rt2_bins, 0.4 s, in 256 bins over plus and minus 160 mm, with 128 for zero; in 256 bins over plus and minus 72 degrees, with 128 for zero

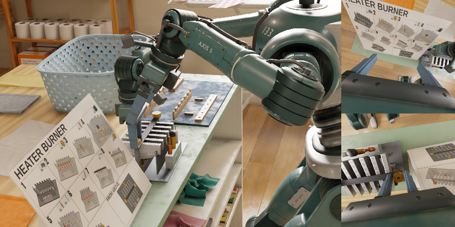R 469 103 112, -1 1 -100, 2 100 1, 32. L 386 336 313, 47 -3 -88, -7 -100 -1, 110. Base. Camera 88 1441 792, 19 -90 -40, -98 -18 -5

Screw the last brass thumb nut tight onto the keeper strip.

0 128 128 129 127 128 76 251 128 128 128 128 128 128 0 128 128 128
